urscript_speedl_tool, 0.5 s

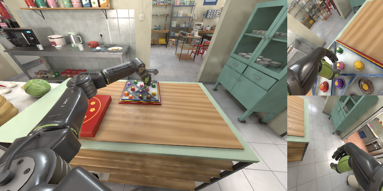R 519 247 -50, 0 100 0, 67 1 74, 15, tips 15 32 125, 21 62 125, 4 62 125, -12 62 122, -27 64 109. L 24 406 623, 0 100 1, -41 0 -91, 31, tips 15 -24 125, 24 -69 125, 7 -70 125, -10 -40 65, -22 -40 59. Base. Head 27 39. Camera 475, 0 62 78, 100 0 0

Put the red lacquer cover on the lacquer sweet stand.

speedl(in_tool([0.000, -0.001, -0.001, 0.00, 0.00, 0.00]), a=5) # right
rq_move(216) # right
set_thumb([0.000, 0.000, 0.000]) # right
set_index([0.000, 0.000, 0.000]) # right
set_middle([0.000, 0.000, 0.000]) # right
set_ring([0.000, 0.000, 0.000]) # right
set_little([0.000, 0.000, 0.000]) # right
speedl(in_tool([-0.094, 0.073, -0.061, -0.01, 0.00, -0.67]), a=5) # left
rq_move(173) # left
set_thumb([0.000, 0.000, 0.000]) # left
set_index([0.000, 0.000, 0.000]) # left
set_middle([0.000, 0.000, 0.000]) # left
set_ring([0.000, 0.000, 0.000]) # left
set_little([0.000, 0.002, 0.002]) # left
set_base([0.000, 0.000, 0.000])
set_head([0.00, 0.00])
